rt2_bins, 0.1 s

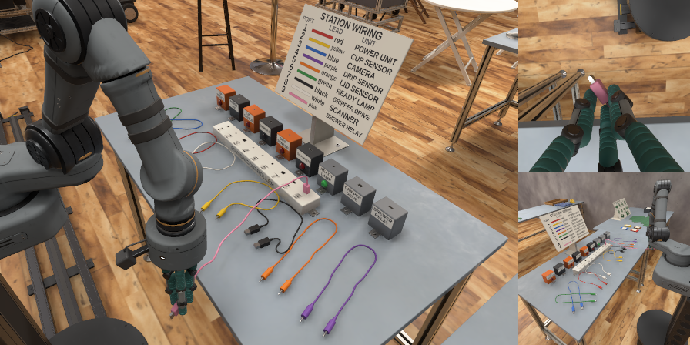R 284 -328 56, -10 -5 -99, -62 78 3, 17. Base. Camera 178 -742 694, 45 64 -62, 82 -57 0

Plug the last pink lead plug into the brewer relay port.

0 127 127 128 129 128 134 255 128 128 128
